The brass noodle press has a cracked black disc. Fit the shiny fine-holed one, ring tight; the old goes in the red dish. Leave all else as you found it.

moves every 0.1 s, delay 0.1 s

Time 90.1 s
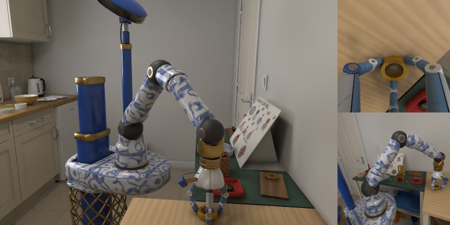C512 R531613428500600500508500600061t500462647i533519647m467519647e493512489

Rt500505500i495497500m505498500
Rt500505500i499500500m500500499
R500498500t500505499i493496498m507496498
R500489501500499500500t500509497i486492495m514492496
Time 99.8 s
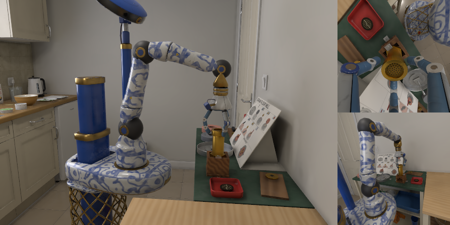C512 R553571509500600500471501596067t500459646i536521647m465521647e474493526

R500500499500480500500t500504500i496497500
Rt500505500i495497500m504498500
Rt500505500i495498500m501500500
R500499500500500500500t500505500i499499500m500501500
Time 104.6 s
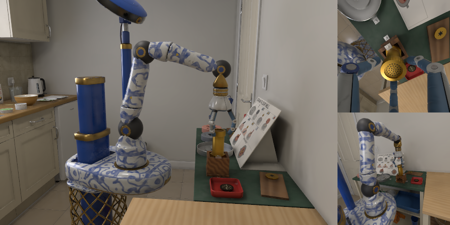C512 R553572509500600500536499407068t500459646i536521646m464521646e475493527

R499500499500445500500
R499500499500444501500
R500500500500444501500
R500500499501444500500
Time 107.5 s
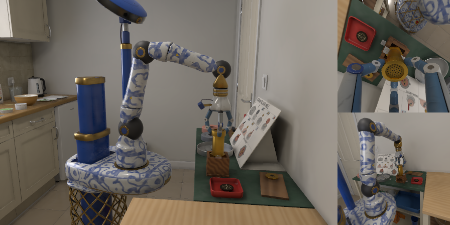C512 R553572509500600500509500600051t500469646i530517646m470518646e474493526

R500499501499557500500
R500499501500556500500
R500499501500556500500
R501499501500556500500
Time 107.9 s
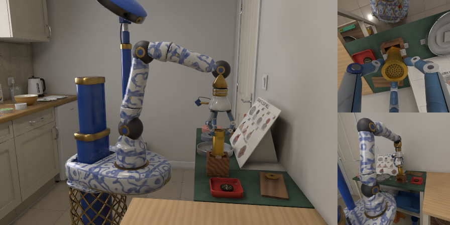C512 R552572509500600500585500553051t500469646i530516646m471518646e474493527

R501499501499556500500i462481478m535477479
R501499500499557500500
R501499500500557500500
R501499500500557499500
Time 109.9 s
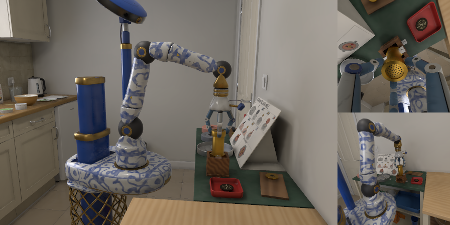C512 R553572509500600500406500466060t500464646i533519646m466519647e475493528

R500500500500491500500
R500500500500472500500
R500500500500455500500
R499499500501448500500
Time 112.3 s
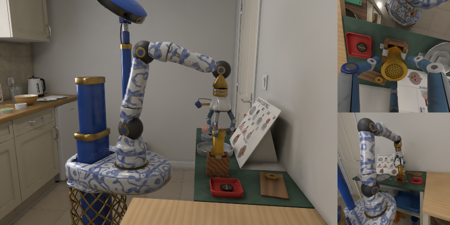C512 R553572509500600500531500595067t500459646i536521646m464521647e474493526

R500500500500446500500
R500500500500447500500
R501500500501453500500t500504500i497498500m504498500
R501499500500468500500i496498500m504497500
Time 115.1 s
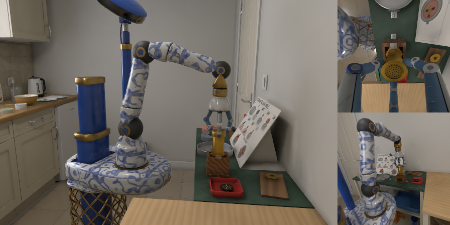C512 R553573510500600500572500431051t500468646i529516646m470517646e474493527

R501499500499555500500
R501499500500556500500
R501499500500556500500
R501499500500555500500
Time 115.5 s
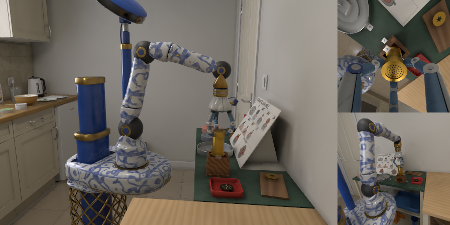C512 R553573510500600500509500400051t500468646i529517646m470517646e475493527

R501499499500555500500
R501499499500556500500
R501499499499550500500
R501499499499537500500
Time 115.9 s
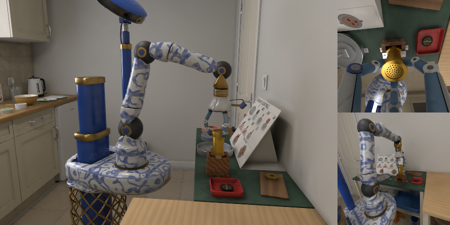C512 R553573510500600500428500431051t500469645i530515646m471520646e475493528

R501499500500527500500i460487478m534471477
R500499499500522499500i458491478m531466477
R500499499500519500500i457493478m529464477
R500499499500512500500i456495479m527462478
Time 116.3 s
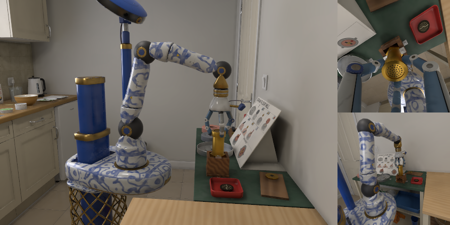C512 R553573510500600500408500461051t500469645i532510645m476525646e475493528

hold
Ri455498479m526460477
hold
Rt500517494i469494488m520473488
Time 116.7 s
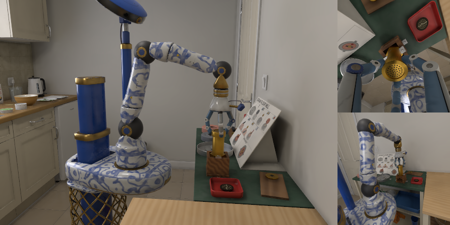C512 R553573510500600500406500466051t500469645i532509645m475525646e475493528

Rt500503499i495500499m505497499
Rt500499500i501500500m501503500
Rt500499500i500501500m501503500
Rt500498500i501502500m501503500
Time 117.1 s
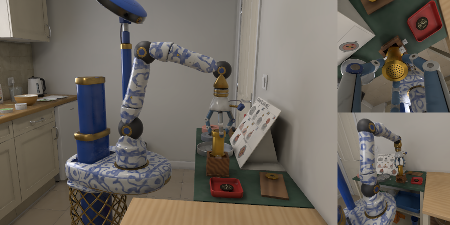C512 R553573510500600500406500467054t500468645i535509646m472523646e475493528

Rt500498500i501502500m500503500
Rt500497500i502503500m499503499
R500500500i502502500m499503499
Ri501502500m498500500
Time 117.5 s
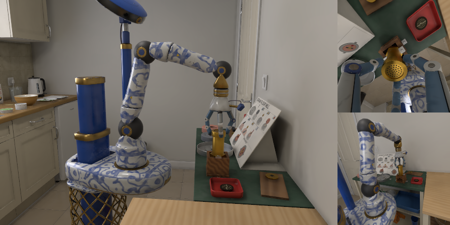C512 R553573509500600500405500468058t500465646i536511646m472527646e475493528

Rt500498500i499504500m497496500
R500496500t500494501i501507501m493496501
R500487500t500489501i506510501m489499501
R500479500499500497500t500485501i511511501m485503501
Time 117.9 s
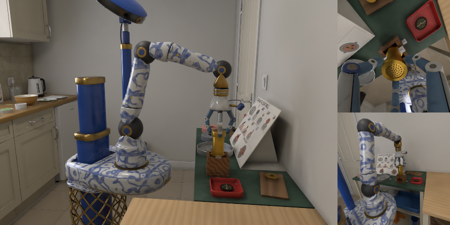C512 R553571509500600500405500468065t500460646i537517646m467524646e475493528

R499477500497500490500t500483500i514511500m484506500
R498477501496500484500t500482500i515510500m483508500
R497478501496500482500t500485499i513509499m486507499
R498479500496500482500t500491500
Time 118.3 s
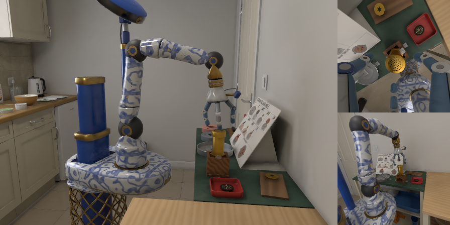C512 R553563509513599497406511468101t500441647i550528647m450529647e466491530

R499479500495500481500t500496500e459500504
R499478500495500481500i502501500
R499478500495500482500
R500479500495500482500
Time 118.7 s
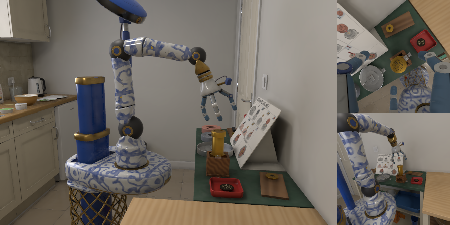C512 R554554509539591491412534467119t500432647i558534646m442534646e449491532

R500479501496500482500
R500479501496500481500
R500479500495500481500
R500480500495500482500
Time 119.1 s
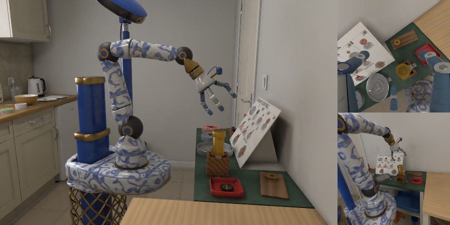C512 R554544509562577485424554464120t500432647i559534646m441534646e435494534

R500481499496500483500
R500485500497500486500
R500492500498500492500
hold
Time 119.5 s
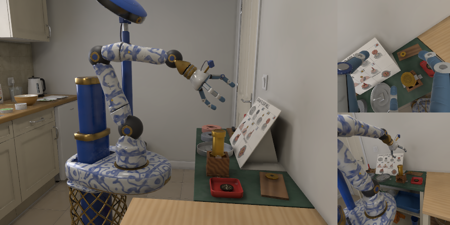C512 R555535509579558481440569460120t500432647i559534646m441534646e425497537

hold
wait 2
R500499500
hold
hold
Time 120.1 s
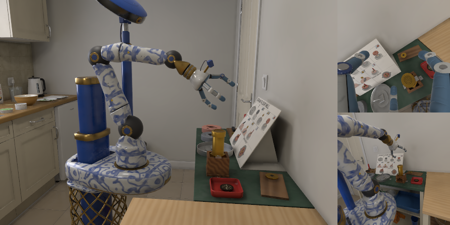C512 R555535509580557481441570460120t500432647i559534646m441534646e424497537

hold
hold
hold
hold
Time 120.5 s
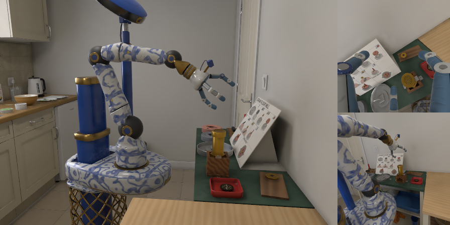C512 R555535509580557481441570460120t500432647i559534646m441534646e424497537

hold
hold
hold
hold
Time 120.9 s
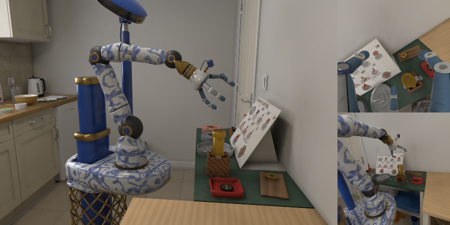C512 R555535509580557481441570460120t500432647i559534646m441534646e424497537

done
